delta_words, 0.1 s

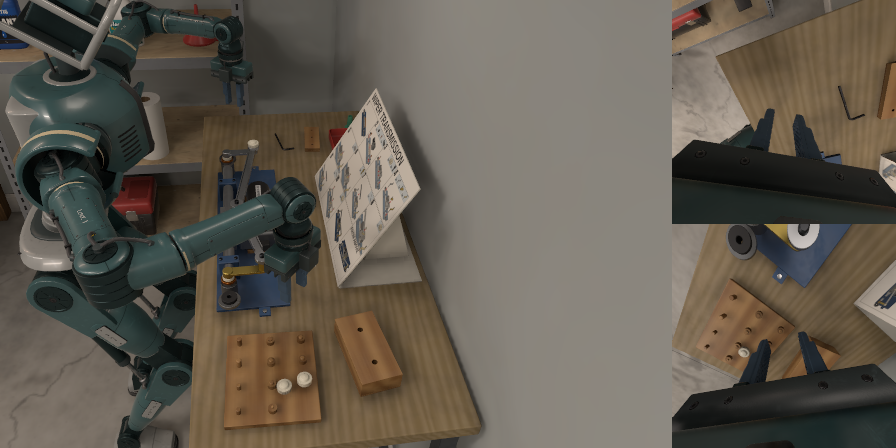R -47 791 744, 0 100 0, 54 0 84, 40. L -262 816 1503, 0 100 0, 93 0 -38, 27. Base. Camera 928, 3 65 76, 100 -4 0

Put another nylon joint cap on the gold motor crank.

R right 12 down 13 near 50 ccw 3 L right 0 B500500500
